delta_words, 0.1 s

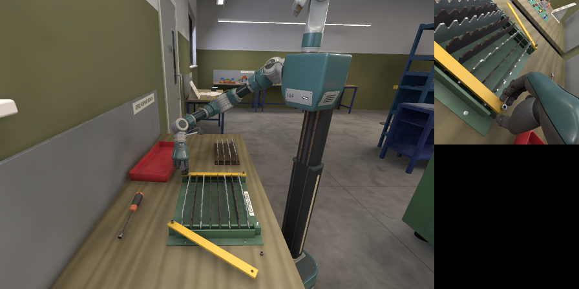R -150 493 860, -1 100 1, 18 1 -98, 21, tips 15 28 125, 24 65 125, 6 65 126, -10 41 65, -22 39 59. Base. Camera 553, 1 38 93, 100 -2 0

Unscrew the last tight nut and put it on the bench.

R near 1 cw 21 tipleft 1t500499499m500500500r500500501l500500500 B500500500
